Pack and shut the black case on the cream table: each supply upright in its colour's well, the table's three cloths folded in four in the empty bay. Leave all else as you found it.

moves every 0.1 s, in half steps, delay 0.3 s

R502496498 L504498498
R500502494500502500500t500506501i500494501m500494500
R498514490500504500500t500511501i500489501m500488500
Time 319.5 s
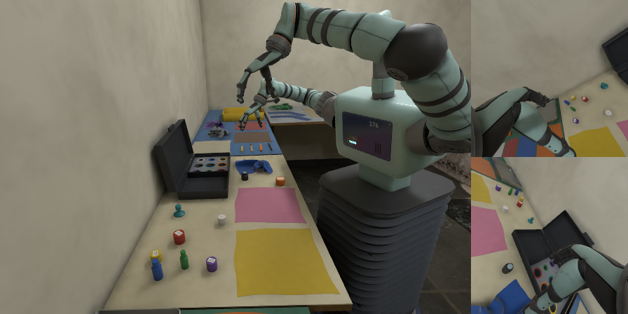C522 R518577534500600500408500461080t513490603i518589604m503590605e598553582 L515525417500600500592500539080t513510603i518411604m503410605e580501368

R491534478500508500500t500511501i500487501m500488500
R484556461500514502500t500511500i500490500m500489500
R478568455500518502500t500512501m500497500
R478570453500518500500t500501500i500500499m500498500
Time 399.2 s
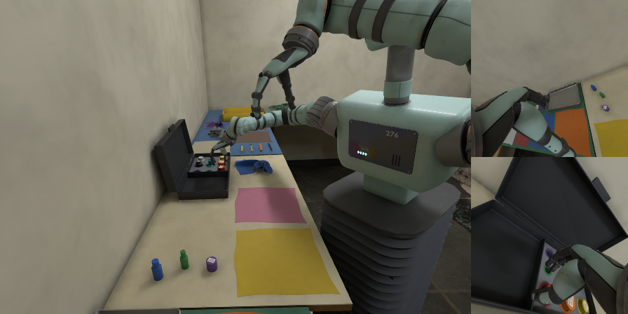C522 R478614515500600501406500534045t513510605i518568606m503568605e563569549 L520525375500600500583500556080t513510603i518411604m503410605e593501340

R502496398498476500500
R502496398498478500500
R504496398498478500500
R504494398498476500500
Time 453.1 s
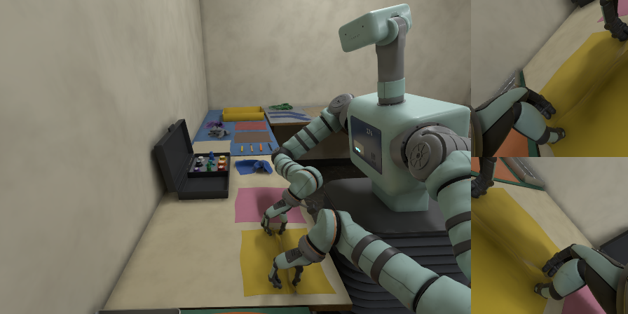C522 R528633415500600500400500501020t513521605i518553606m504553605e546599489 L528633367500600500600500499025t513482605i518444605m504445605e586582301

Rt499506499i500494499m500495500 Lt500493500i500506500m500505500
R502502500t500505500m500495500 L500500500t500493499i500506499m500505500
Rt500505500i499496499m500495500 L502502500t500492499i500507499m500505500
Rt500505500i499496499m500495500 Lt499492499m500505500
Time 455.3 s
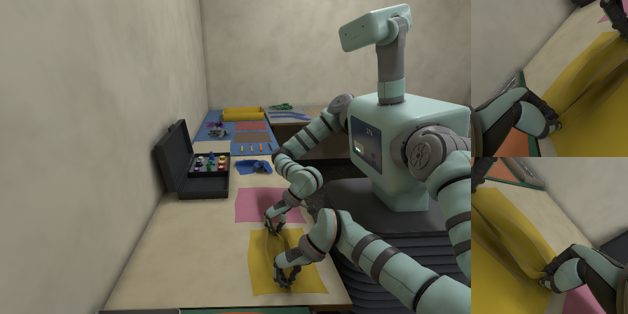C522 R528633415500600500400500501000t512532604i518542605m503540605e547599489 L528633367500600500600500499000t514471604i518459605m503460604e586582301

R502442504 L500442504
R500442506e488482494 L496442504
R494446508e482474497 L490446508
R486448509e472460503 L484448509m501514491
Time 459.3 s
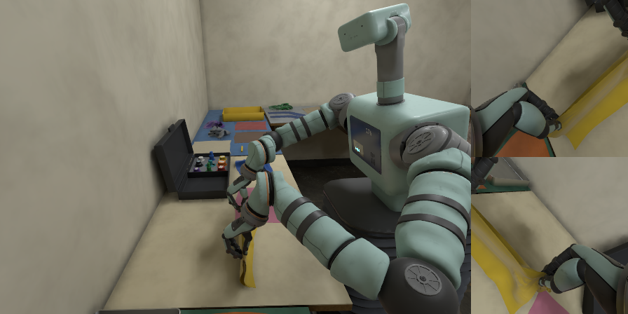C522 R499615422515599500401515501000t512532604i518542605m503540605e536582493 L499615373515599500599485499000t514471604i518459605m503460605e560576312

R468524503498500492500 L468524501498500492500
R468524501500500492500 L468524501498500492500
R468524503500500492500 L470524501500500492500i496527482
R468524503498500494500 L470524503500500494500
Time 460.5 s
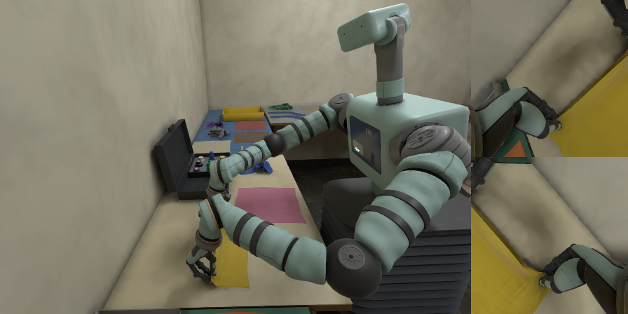C522 R478632422534594500406534501000t512532604i518542605m503540605e536581479 L478632373534594500594466499000t514471604i518459605m503460605e547582330

hold
hold
Rt506539475 L502496500t505460476
Rt504529485i498482490m501494495 Lt503470485i498518490m501507495
Rt501507496i500502499m500508499 Lt500491496i500498498m500493499
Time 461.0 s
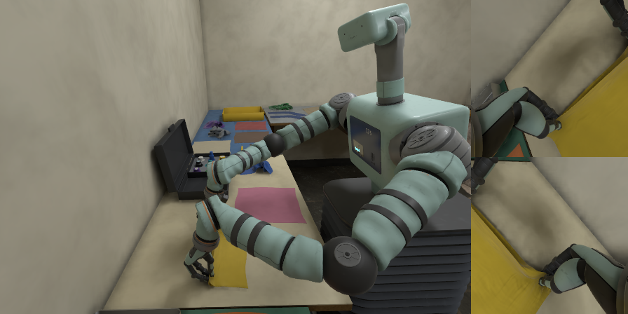C522 R477632422534594500406534501000t512532604i518542605m503540605e536580477 L477633374534594500594466499000t514471604i518459605m503460605e546583331

Rt500490500i500515500m500514500 Lt499508500i500484501m500486500
Rt500486500i500518500m499516500 Lt499511501i500481501m499483500
Rt500485501i500515500m499513501 Lt499513501i500484500m499486500
Rt500493501i500506500m500506501 Lt499506500i500493499m500494500
Lt500502500i500495500
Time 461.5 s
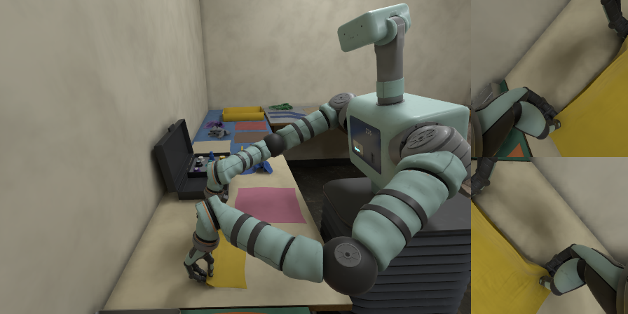C522 R477633422534594500406534501007t513530603i518550605m504550604e536580477 L477633373534594500594466499008t514471603i518450605m504450605e546583331

hold
hold
Ri500502501
hold
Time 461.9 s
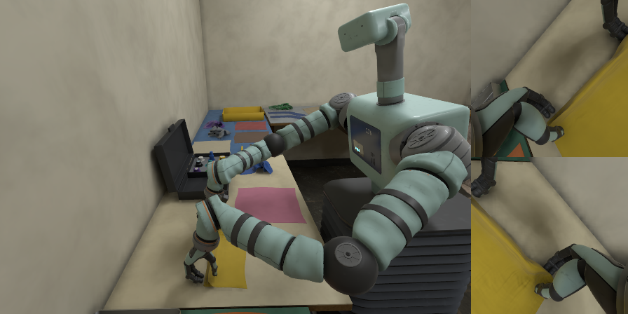C522 R477632422534594500406534501026t513519605i518558605m504559605e536580477 L477632373534594500594466499026t513480604i518442605m504441605e546583331

hold
R498486502t500496500i500508500m500505500 L500494502t500506500i500490501m500494500
R494474502500498500500t500490500i499515500m500510500 L498490502t500511500i500482500m500488500
R494462496498490504500t500489500m500511500 L496482502t500511500i500481500
R496456492496480508500i500506500 L494476500i500484499
R504464488496474510500i501500500 L496472500500500502500i500496500
R513478486496472512500 L500470498i500505500
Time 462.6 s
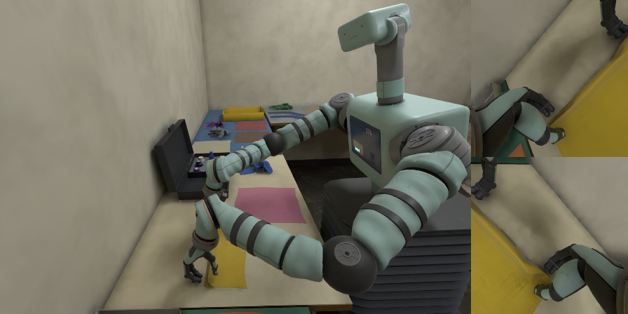C522 R476630422534594500406534501036t513516605i518565606m504563606e535579477 L476632374534594500594466499037t513485605i518435605m504436605e545582331

R517486485494470512500 L502470496500500504500i500507500
R517488485494468512500 L506472494500500506500i500506500
R515488485494468510500 L510474492500500508500
R515488485496470510500 L514476491500500508500
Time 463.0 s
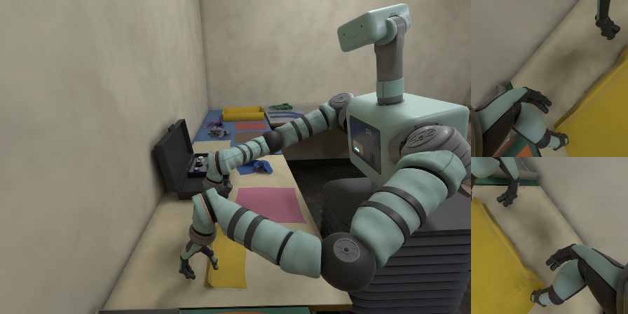C522 R476623419527596503405527483050t513508605i518571606m504570606e534578480 L475627373534594500594466499053t513492604i518424605m504429605e545580331

R515488487496470512500 L516478489500500508500
R517486487494470512500 L518478489500500508500
R517486485494470512500 L518478489500500508500
R515488485494470512500 L518480489500500506500
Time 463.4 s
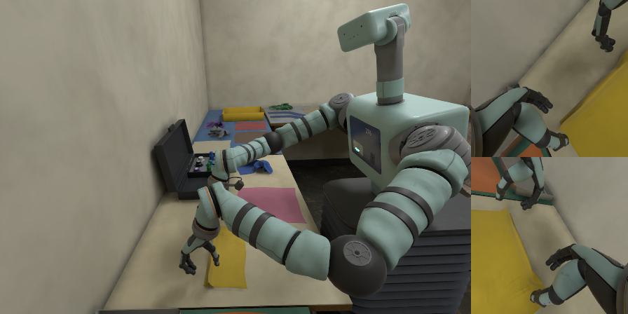C522 R479621415518598504410518460050t513508605i518571606m504571606e535580484 L477622371528596500596472499050t513492604i518429605m504429605e547578326

R515488487494470510500 L516480491502500506500
R515488487494468510500 L516478489500500508500
R515490485496468510500 L518478489500500508500
R515494485496468508500 L518478489500500508500
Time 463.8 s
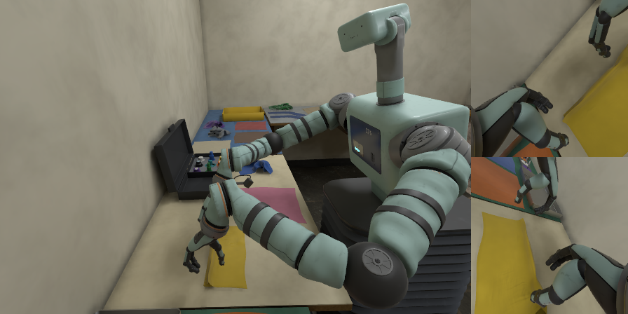C522 R481619412507600503421508439050t513508605i518571606m504571606e536582487 L480618368522597499597478499050t513492604i518429605m504429605e551577321

R515498485498468504500 L518480489500500508500
R513502484498468500500 L518480491500500508500
R511502482498466498500 L516480491500500508500
R513502484500466500500 L516478489500500508500
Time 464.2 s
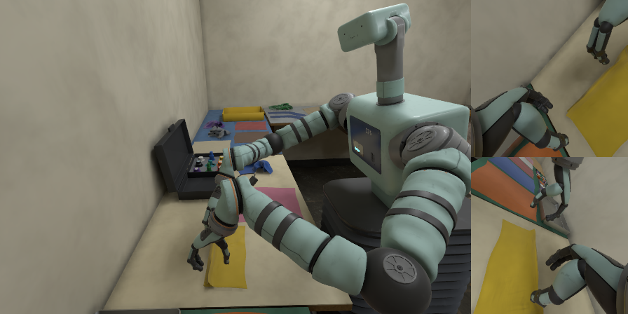C522 R484618408500600500438500422050t513508605i518571606m504571606e537583488 L483614365516599500599484499050t513492604i518429605m504429605e555575316

R513502484500468500500 L518478489500500508500
R513502484500468500500 L518480489500500508500
R513504484500466500500 L518480489502500508500
R513504484500466500500 L518480491502500508500
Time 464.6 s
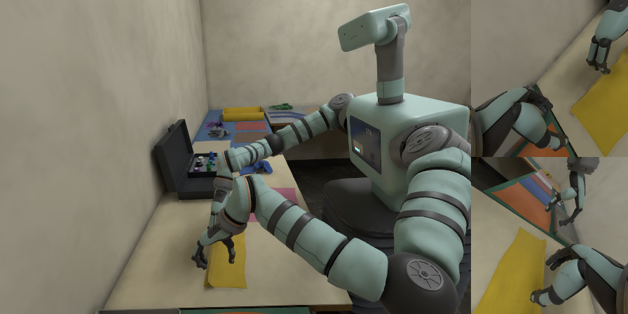C522 R486619404500600500457500410050t513508605i518571606m504571606e536583485 L486610363510599500599490499050t513492604i518429605m504429605e559574311

R511502486500470500500 L516480491500500506500
R510500488500476502500 L514484493500500504500
R508500492500482502500 L510486496500500504500
R506500498500490500500 L506490498
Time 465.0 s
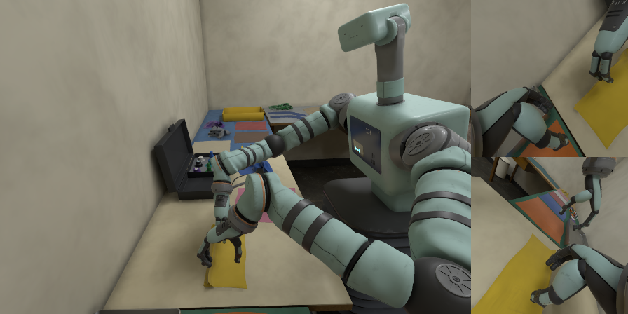C522 R488621400500600500484500401050t513508605i518571606m504571606e536582479 L490606360503600500600497499050t513492604i518429605m504429605e564571307

R504498500500496500500
hold
hold
R502502502t500502500i500498500m500497500
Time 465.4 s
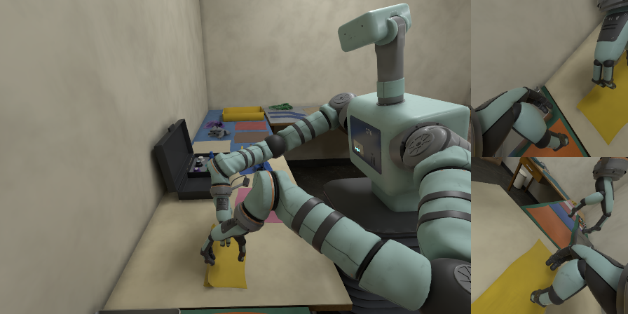C522 R490621398500600500498500400050t513508605i518571606m504571606e536581475 L492604359500600500600500499050t513492604i518429605m504429605e567570305

R502510502t500505500i500496500m500495500
R502524502i500496500
R502536502t501510499i499494499m500496499
R502536502t500501500i500498500m500499500
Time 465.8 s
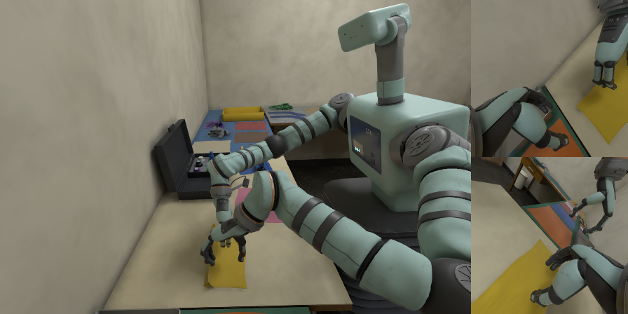C522 R490622398500600500499500400049t513508605i518570606m504570606e536581475 L492604358501600500600499499050t513492604i518429605m504429605e567570305

R502530502
R502520502i500501500
R504512502
hold
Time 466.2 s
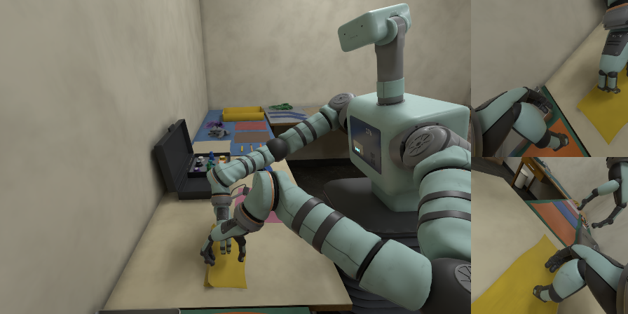C522 R489630398500600500499500400037t513515605i518565605m504565605e538584473 L492604358501600500600499499050t513492604i518429605m504429605e567570305

hold
R502496502
hold
hold
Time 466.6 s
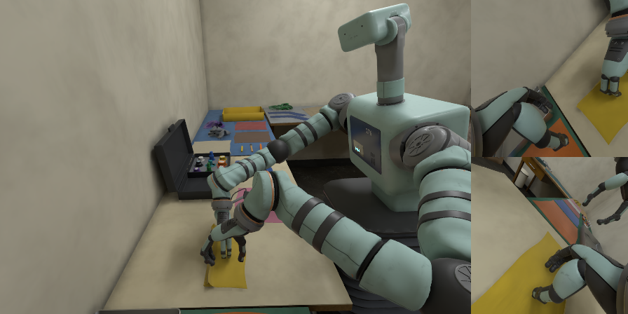C522 R489633398500600500499500400040t513513605i518565605m504566606e539585473 L492604358501600500600499499050t513492604i518429605m504429605e567570305

R502498502
R502500502
R504500502
R504500502
R502502502
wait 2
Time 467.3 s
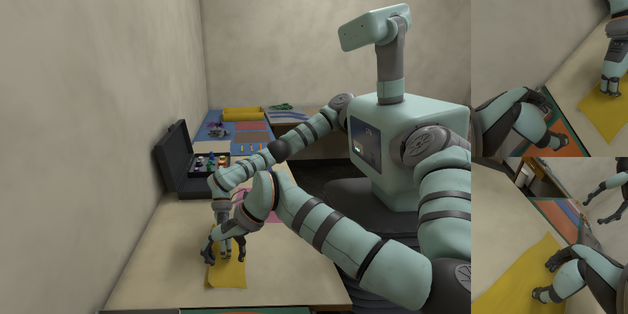C522 R489633398500600500499500400040t513513605i518565605m504565605e539585472 L492604358501600500600499499050t513492604i518429605m504429605e567570305

Rm499501500
Rt500501499 L502496502
hold
hold
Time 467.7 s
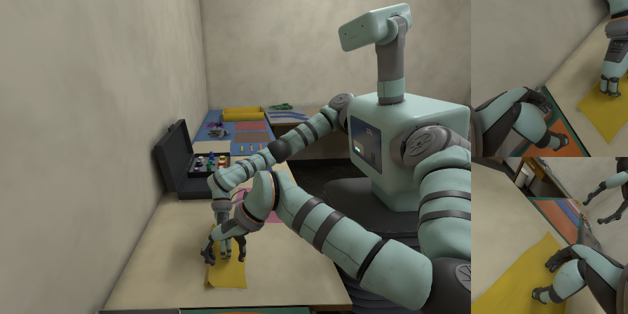C522 R489634398500600500499500400040t513512605i518565605m503565605e539585472 L492604359501600500600499499050t513492604i518429605m504429605e567570305

Rt500503500i500498500m500498500
Rt500505500i500496500m500496500
R502502504m500496500
Ri500496500m500496500
Rt500504500i500496500m500496500
Ri500496500m500496500
Ri500496500m500496500
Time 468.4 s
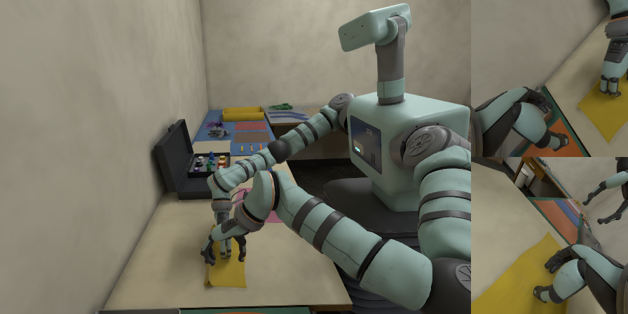C522 R489634398500600500499500400034t513516604i517563605m503562605e539585472 L492604358501600500600499499050t513492604i518429605m504429605e567570305

Rt500504500i500496500m500496500
Ri500496500m500496500
Ri500496500m500496500
Rt500504500i500496500m500496500
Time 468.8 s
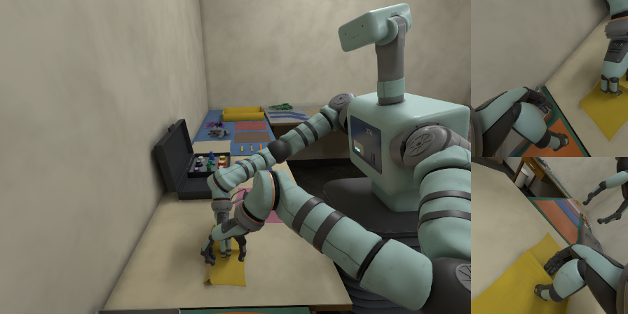C522 R489634398500600500499500400028t513518604i517559605m503558605e539585472 L492604359500600500600500499050t513492604i518429605m504429605e567570305

Ri501496500m500496500
Rt500504500i501496500m500496500
Rt500504500i500496500m500496500
Rt500504500i500496500m500496500
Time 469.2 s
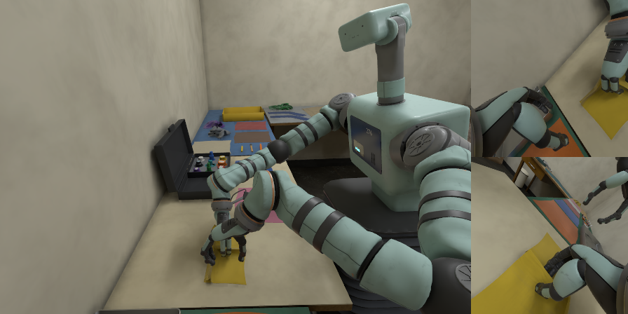C522 R489634398500600500499500400020t513521604i517554605m503553605e539585472 L492604359501600500600500499050t513492604i518429605m504429605e567570305

Rt500504500i500496500m500496500
Rt500505500i500496500m500495500
Rt500505500i500496500m500495500
Rt500506500i500496500m500495500
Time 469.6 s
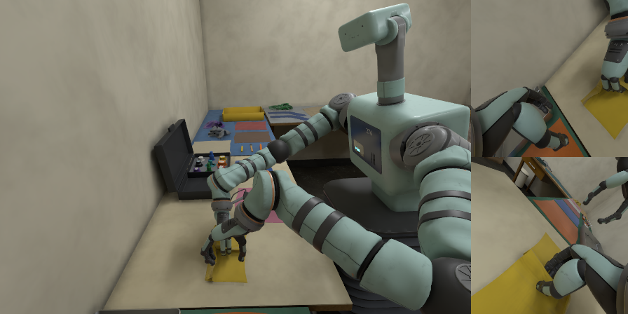C522 R489634398500600500499500400012t512525604i518549605m503549605e539585472 L492604359500600500600500499050t513492604i518429605m504429605e567570305

Rt500502500i500495500m500495500
Ri500495499m500494499
Rt500502499i500494498m500499499
R504502504t501513497i499494498m501497498
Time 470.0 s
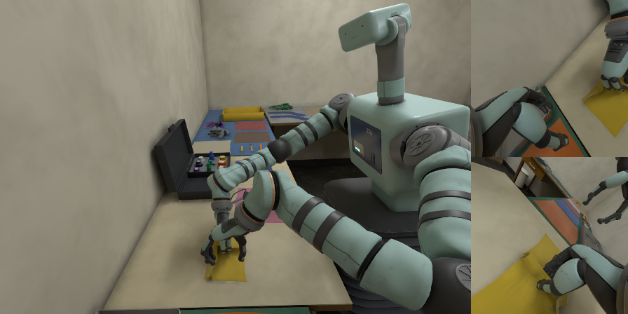C522 R489633398500600500499500400006t512526605i518546606m503544606e539585472 L492604359500600500600500499050t513492604i518429605m504429605e567570305

Rt503528489i498485493m501492495
Rt505540478i497477486m501487492
R502502502t505540475i497474484m501486492
R502502502
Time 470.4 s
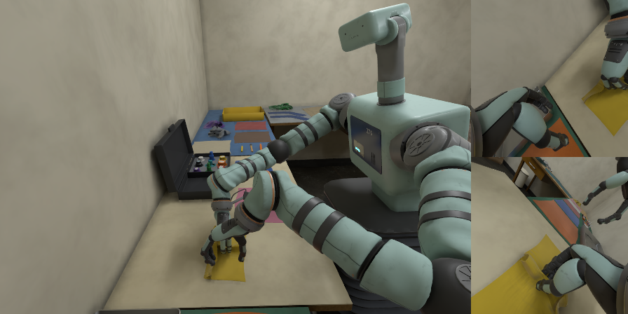C522 R489633398500600500499500400004t513525605i518542605m503543605e539585472 L492604358501600500600499499050t513492604i518429605m504429605e567570305

hold
Rt506540474i497474483m501485491
hold
Rt506541474i497473483
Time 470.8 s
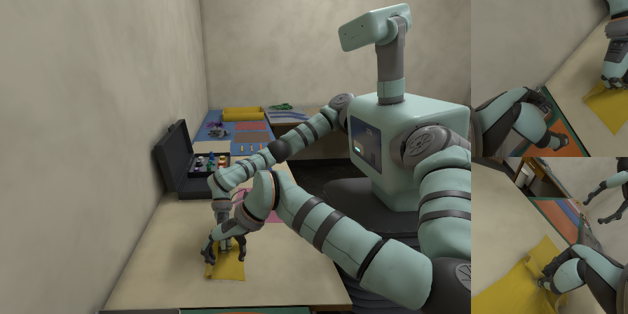C522 R489634398500600500499500400000t513530605i518541605m504541605e539585472 L492604359500600500600500499050t513492604i518429605m504429605e567570305

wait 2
R502494502
R502484504
R504468504
R504452504
R504444504
R504442502m501485491
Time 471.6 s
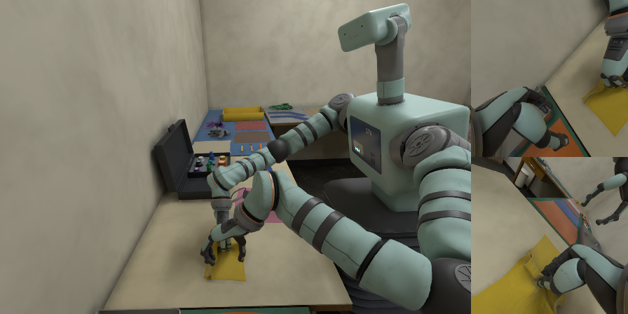C522 R489632398500600500499500400000t514529605i518541605m504541605e539585473 L492604358501600500600499499050t513492604i518429605m504429605e567570305

R502444504
R502446504
R502444506
R502444510
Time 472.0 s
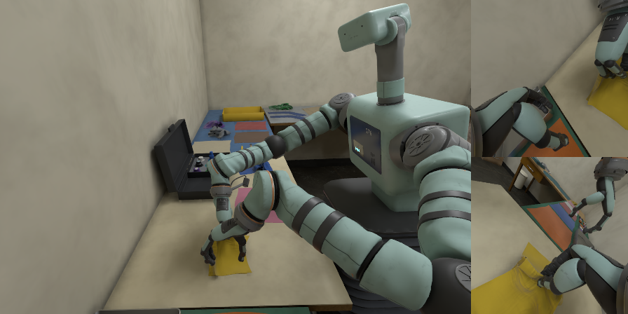C522 R490622398499600500499500400000t514529605i518541605m504541605e536581475 L492604358500600500600500499050t513492604i518429605m504429605e567570305

R502446512
R501448514
R499452514
R502458512
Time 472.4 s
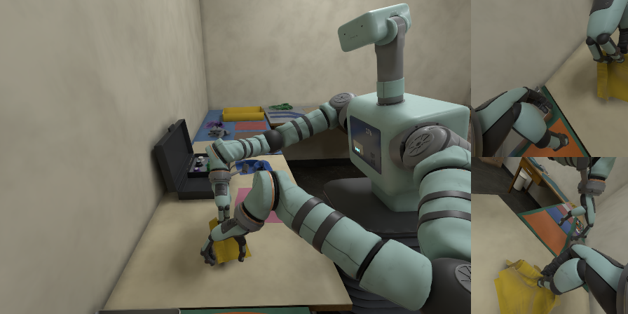C522 R489609399499600500499500400000t514529605i518541605m504541605e534576478 L492604358501600500600499499050t513492604i518429605m504429605e567570305

R502470510
R502480506
R502490504
hold
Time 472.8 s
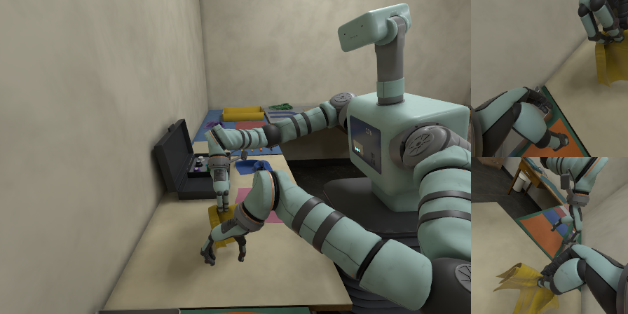C522 R489599402500600500499500400000t514529605i518541605m504541605e532572480 L492604359501600500600499499050t513492604i518429605m504429605e567570305

hold
hold
hold
R504498502
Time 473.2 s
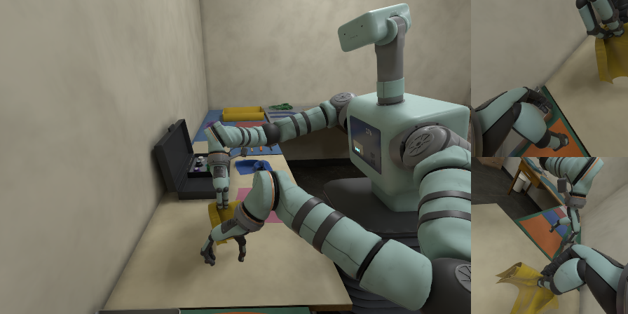C522 R489598402500600500499500400000t514529605i518541605m504541605e532571480 L492604358501600500600499499050t513492604i518429605m504429605e567570305

hold
hold
hold
hold
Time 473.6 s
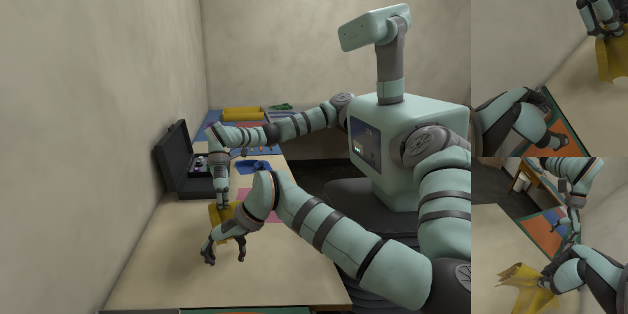C522 R489598402500600500499500400000t514529605i518541605m504541605e532571480 L492604358501600500600499499050t513492604i518429605m504429605e567570305

hold
hold
hold
hold
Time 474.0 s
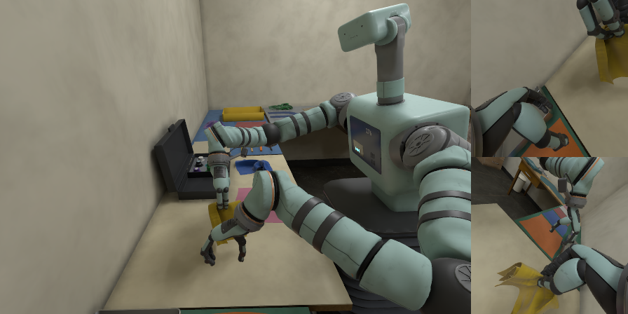C522 R489598402500600500499500400000t514529605i518541605m504541605e532571480 L492604358501600500600499499050t513492604i518429605m504429605e567570305

hold
hold
hold
hold
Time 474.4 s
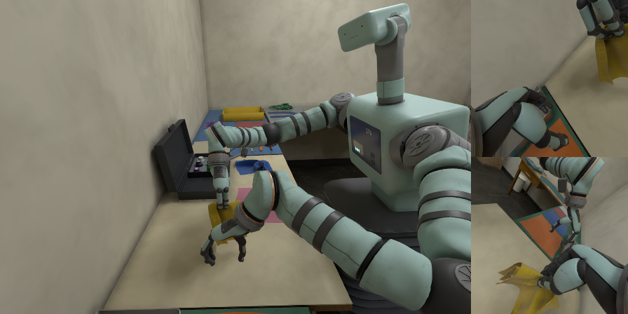C522 R489598402500600500499500400000t514529605i518541605m504541605e532571480 L492604358501600500600499499050t513492604i518429605m504429605e567570305

R504496508500504500500
R507496518500510500500
R509496536500520500500
R512496549500528500500
R514496555500532500500
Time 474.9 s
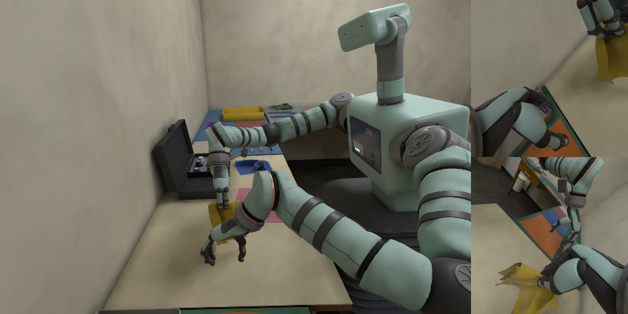C522 R489598403500600500498500400000t514529605i518541605m504541605e532571481 L492604358501600500600499499050t513492604i518429605m504429605e567570305

R514496555500532498500
R514496555500532498500
R514496553500532500500
R512496553500530500500
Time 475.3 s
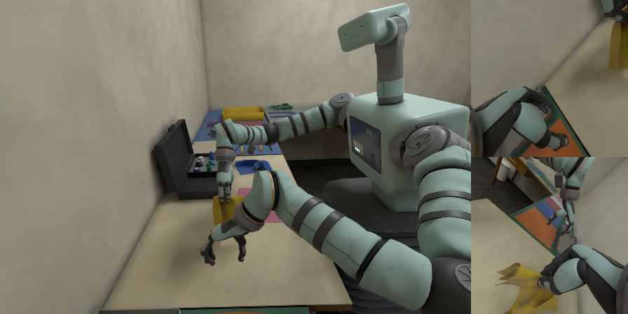C522 R491598411499600500481500402000t514529605i518541605m504541605e533574494 L492604359501600500600499499050t513492604i518429605m504429605e567570305

R512496555500530500500
R514496555500532500500
R514496555500532498500
R512496555500532498500
